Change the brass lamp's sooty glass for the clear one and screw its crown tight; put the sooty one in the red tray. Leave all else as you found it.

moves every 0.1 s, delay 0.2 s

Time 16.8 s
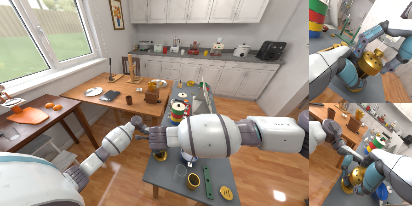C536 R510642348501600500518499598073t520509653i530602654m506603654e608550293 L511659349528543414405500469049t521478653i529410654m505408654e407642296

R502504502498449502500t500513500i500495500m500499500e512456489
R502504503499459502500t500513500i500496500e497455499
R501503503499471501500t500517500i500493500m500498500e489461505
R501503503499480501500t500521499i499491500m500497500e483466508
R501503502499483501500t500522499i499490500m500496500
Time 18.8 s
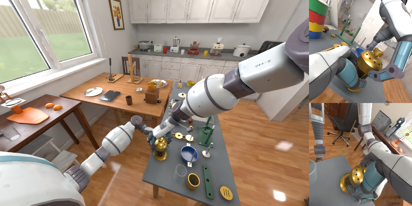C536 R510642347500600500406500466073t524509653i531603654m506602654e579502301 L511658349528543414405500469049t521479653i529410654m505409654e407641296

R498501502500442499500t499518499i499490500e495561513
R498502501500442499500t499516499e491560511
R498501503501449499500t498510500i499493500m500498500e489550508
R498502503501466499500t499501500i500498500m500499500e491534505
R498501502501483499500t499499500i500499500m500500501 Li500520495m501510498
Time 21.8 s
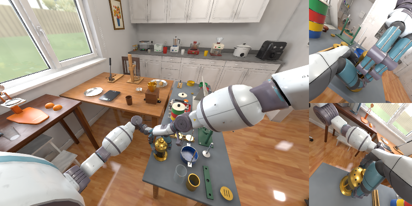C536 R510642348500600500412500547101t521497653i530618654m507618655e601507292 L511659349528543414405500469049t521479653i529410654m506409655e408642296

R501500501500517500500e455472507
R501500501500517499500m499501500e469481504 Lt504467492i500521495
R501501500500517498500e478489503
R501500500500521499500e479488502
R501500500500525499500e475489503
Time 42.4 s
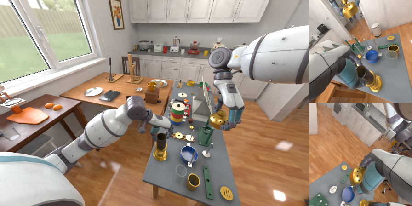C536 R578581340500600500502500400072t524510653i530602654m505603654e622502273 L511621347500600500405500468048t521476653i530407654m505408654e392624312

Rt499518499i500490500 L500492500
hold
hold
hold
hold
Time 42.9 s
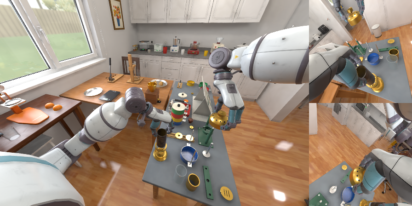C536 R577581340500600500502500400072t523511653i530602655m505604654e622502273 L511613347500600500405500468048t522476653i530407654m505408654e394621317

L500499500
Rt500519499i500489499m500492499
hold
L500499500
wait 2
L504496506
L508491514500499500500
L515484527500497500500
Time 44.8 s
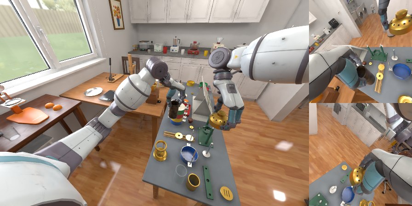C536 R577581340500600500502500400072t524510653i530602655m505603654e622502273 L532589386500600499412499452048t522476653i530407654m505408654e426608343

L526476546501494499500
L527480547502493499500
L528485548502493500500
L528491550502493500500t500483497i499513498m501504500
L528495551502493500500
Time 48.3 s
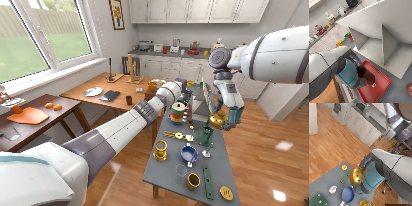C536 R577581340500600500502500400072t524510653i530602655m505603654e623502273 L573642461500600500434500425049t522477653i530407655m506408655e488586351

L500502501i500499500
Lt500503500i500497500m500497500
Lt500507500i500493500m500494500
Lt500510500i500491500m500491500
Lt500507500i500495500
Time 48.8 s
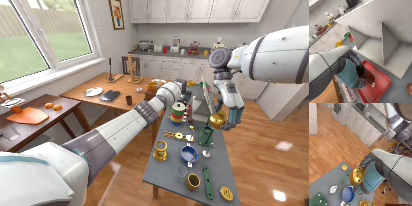C536 R577581340500600500502500400072t524510653i530602655m505603654e622502273 L573644460500600500434500425055t521479654i530403655m506404655e488587350

Lm500497500
L500499500
L500492500
L500481500
L500465500
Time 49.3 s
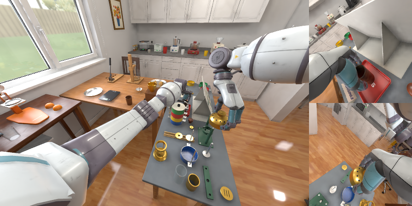C536 R577581340500600500502500400072t524510653i530602655m505603654e622502272 L573644460500600500434500425070t521487654i530397655m506397655e488587350

L500453500
L499445500e491484510
L499443498500501500500e491482510
L497443492500503500500
L495446483499505500500
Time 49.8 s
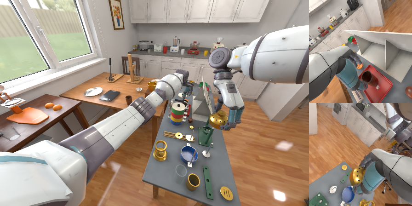C536 R577581340500600500502500400072t524510653i530602655m505603654e622502273 L573623460500600500434500425070t521487654i530397655m506397655e485583353

L491457470499508500500
L488468458499510500500
L485484450499513500500
L483493446499514500500
L483500444498514500500
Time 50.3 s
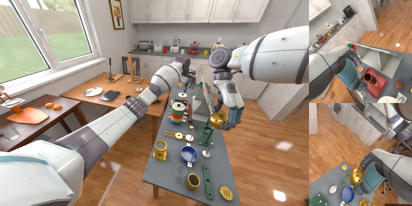C536 R577581340500600500502500400072t524510653i530602655m505603654e622502273 L569600447500600501425501433070t521487654i530397655m506397655e475584356

L484501443498514500500
L484502443498515500500e469521492
L484502444498515500500
L483502444498515500500
L483502443498515501500
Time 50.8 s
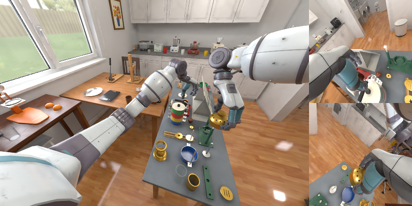C536 R577581340500600500502500400072t524510653i530602655m505603654e622502273 L561600418500600502411501454070t521487654i530397655m506397655e458599351

L484502444498515501500
Rt502518499m501493500 L484501444498515500500
L484502444498514500500
L483502443498514500500
L484502443498515501500
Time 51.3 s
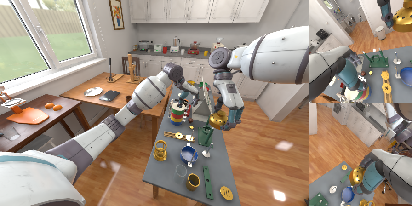C536 R577581340500600500502500400072t524510653i530602655m505603655e622502273 L553600390501600501403501478070t521487654i530397655m506397655e444607346

Rt500517499i500491500m500494499 L484501444498515501500
L484501444498514500500
L483502444499514500500
Ri500491499 L483501444499515500500
L484501444498515500500e491510490
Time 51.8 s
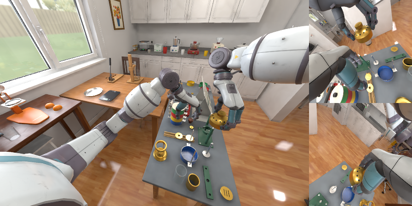C536 R577581340500600500502500400072t525510653i530602655m505603655e622502273 L545601361500600501400500502070t521487654i530397655m506397655e434613341

L484503444498515501500e492512489
L485506444498514501500
L487513446499514500500
L488523449499513500500
L491535456498511500500
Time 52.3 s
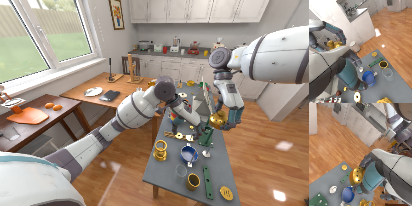C536 R577581340500600500502500400072t525510653i530602655m505603655e622502273 L537602333500600501404500527070t521487654i530397655m506397655e428618335

L494544464498508500500
Rt499516499 L498550473499506500500e483522471
L500549481500505500500e484520472
L501539488
L500526493499502500500
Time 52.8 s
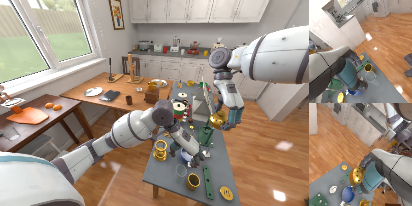C536 R577581340500600500502500400072t524510653i530602655m505603655e622502273 L534622314500600500409500542070t521487654i530397655m506397655e419627324

L500513496
L500505499500500500500
hold
hold
L500507501
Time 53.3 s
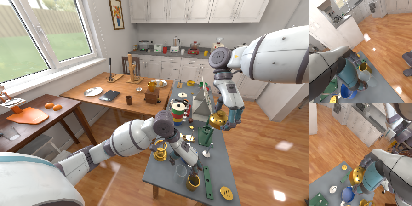C536 R577581340500600500502500400072t524510653i530602655m505603655e622502273 L534632312500600500410500544070t521487654i530397655m506397655e415631317

L500515502
L500523502
L500525501t500498500i500502500m500502500
L500521500t500495500i500505500m500505500
L500514500m500505500
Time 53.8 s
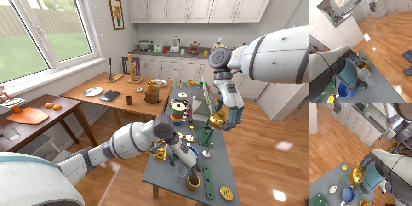C536 R577581340500600500502500400072t524510653i530602655m505603655e622502273 L534638312500600500410500544070t521487654i530397655m506397655e413632315

L500506500t500496500i500505500m500505500
L500502500t500501500i500501500m500501500
Lt500496499i500504499m500502499
Lt500499500i500502500m500502500
Lt500496500i500504500m500505500
Lt500496500i500504500m500505500
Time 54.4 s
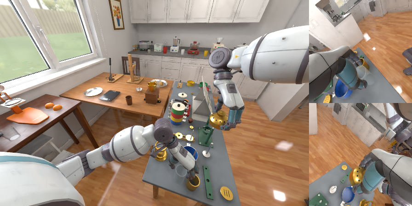C536 R577581340500600500502500400072t524510653i530602655m505603655e622502273 L534644313500600500410500544057t521481653i530404654m506404654e411633312

Lt500495500i500505500m500505500
Lt500495500i500505500m500501500
Lt500495499i500503499m500502499
Lt501488498i500506499m500504499
Lt501482497i499510498m500506498
Lt501483497
Lt501482497i499512498m501507498
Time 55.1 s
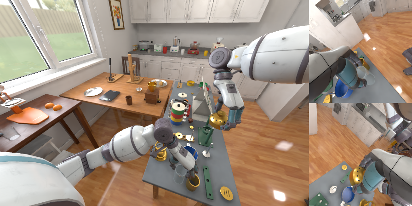C536 R577581340500600500502500400072t524510653i530602655m505603655e622502273 L534644313500600500410500544049t521478653i530408654m506408654e411633312

Li500512498
hold
hold
L500496500
L500491500
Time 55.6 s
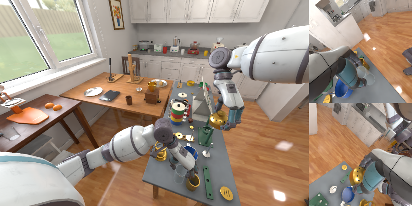C536 R577581340500600500502500400072t524510653i530602655m505603655e622502273 L534644313500600500410500544048t521477653i530409654m506409654e411633312

L500482500
L500474500e510497509
L500465500
L500459500
L500456500
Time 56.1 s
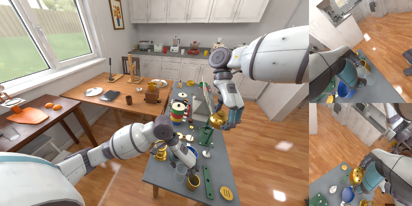C536 R577581340500600500502500400072t524510653i530602655m505603655e622502273 L534637313500600500410500544048t521477653i530409654m506409654e413632315

L500459500
L500469500
L500479500
L500490500
hold
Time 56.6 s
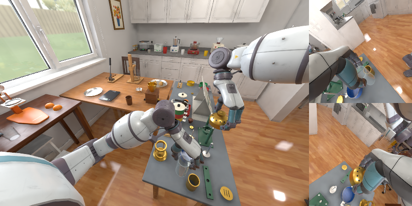C536 R577581340500600500502500400072t524510653i530602655m505603655e622502273 L534617313500600500410500544048t521477653i530409654m506409654e421627326

hold
L496499505500498500500
L490496510499496499500e488500496
L481494520498491498500
L474493528498487497500
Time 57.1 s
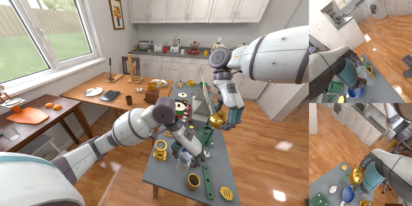C536 R577581340500600500502500400072t524510653i530602655m505603655e622502273 L534615313500600500410500543048t521477653i530409654m506409654e421626326

L469493535499485496500
Rt498516499m501494498 L468494537499484496500e455492484
L468497538499483496500e458494481
L469498538499483496500e461494479
Rt500518499m501492499 L471500537499484496500e465495479
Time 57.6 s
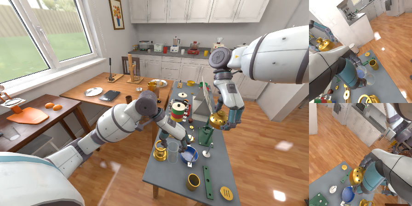C536 R577581340500600500502500400072t524510653i530602655m505603655e623502272 L522612327506600498403507523048t521477653i530409654m506409654e403623321

L475501535499485497500e472496480
Rt501519499i499490499 L481503527500489498500e481498485
L488502517501493498500
L495502508501496499500
hold
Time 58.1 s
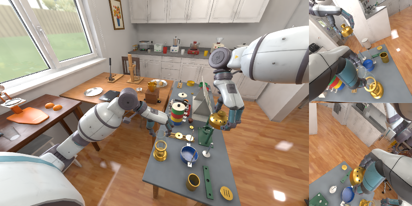C536 R577581340500600500502500400072t523510653i530602655m506604655e623502273 L508612345514599498401514496048t521477653i530409654m506409654e388621311

hold
hold
L500504499501501501500
Rt502518499m500492499 L501508499
L501510499
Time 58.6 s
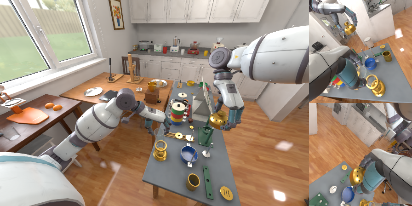C536 R577581340500600500502500400072t523510653i530602654m506604655e622502273 L507612347515599499401515493048t521477653i530409654m506409654e386621309

L500509499
L498507500
L498505500
L498502500500500501500
L499502500500500502500
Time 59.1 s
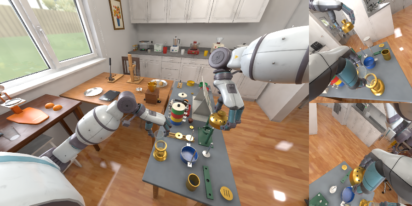C536 R577581340500600500502500400072t524510653i530602654m505603655e622502273 L507616347514599500401514494048t521477653i530409654m506409654e385622307

L503502500500500505500
L508503500500500508500
L511503500499500510500
L512504501499500510500
L508502501500500507500
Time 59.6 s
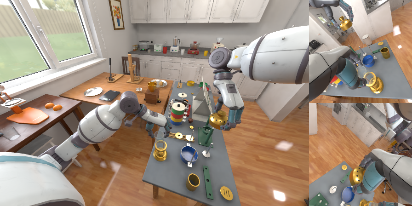C536 R577581340500600500502500400072t524510653i530602654m505603655e622502273 L508618347508600500401508494048t521477653i530409654m506409654e387621310

L503500500
hold
hold
hold
hold
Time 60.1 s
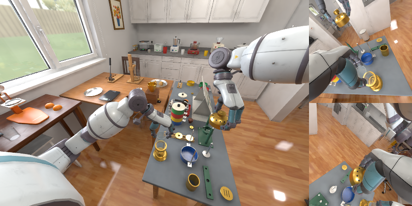C536 R577581340500600500502500400072t524510653i530602654m505603655e622502273 L511619347498600499400498493048t521477653i530409654m506409654e393620317

L500507500
L500515500
L500524499
L500529499
L500532499e495511483
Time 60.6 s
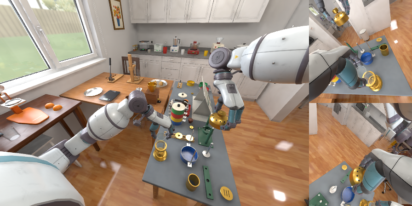C536 R577581340500600500502500400072t524510653i530602654m505603655e622502273 L511622347498600499400498494048t521477653i530409654m506409654e392620316

L500530500500500500500
L500524500
L499516500
L499511499
L500508499t501487498i500509499m500505499
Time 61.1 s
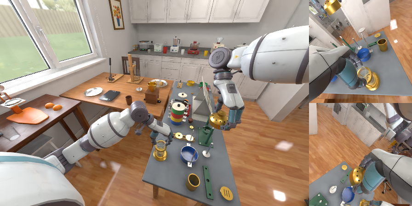C536 R577581340500600500502500400072t524510653i530602654m505603655e622502272 L511636347498600499400498494048t521477653i530409654m506409654e390625308

L500506500t500495500i500503500m500502500
L500504500t500501500i500499500m500499500
hold
L500504500i500498500m500498500
Lt500500499i500497500
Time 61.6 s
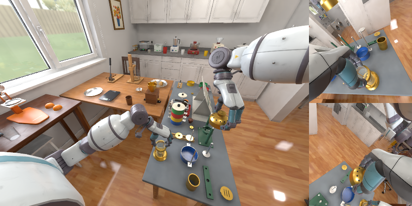C536 R577581340500600500502500400072t524510653i530602654m505603655e622502273 L511640347499600499400499494050t521479653i530409654m506409654e389625307

Lt500501500i500494501m500495501
Lt500505500i500489501m500490501
Lt500508500i499485500m500484501
Lt500510500i499489500m500479502
Lt500510500i500491500m500485500
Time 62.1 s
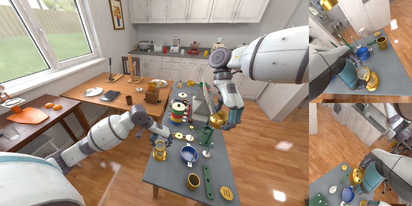C536 R577581340500600500502500400072t524510653i530602654m505603655e622502273 L511640347499600499400499494056t521482653i530403655m506408653e389625307

Li500495500m500495500
Lm500501500
hold
L500500501497500500500
L500499502494500500500
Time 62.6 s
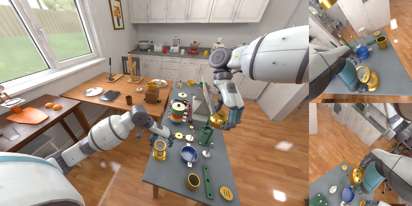C536 R577581340500600500502500400072t524510653i530602654m505603655e622502273 L511641347498600499400498494085t521494653i530390655m506388654e389625306

L500499503489500499500
L500498503486500499500
L500498504483500499500
R499500500 L500498504481500499500
R494504500 L500499505481499498500
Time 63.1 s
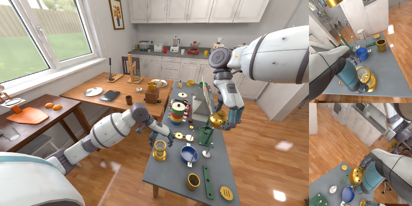C536 R577581340500600500502500400072t524510653i530602654m505603655e622502273 L511640347499599485400498494085t521495653i530390654m506389655e391626308

R487509501 L499500504481499498500
R476517503 L499503504481500499500
R465524504e484509519 L500508504481500499500e516509501
R459530505e480513524 L500515504481500499500
R457531505t499518499i500491500m500493499e479515524 L500520504481500499500
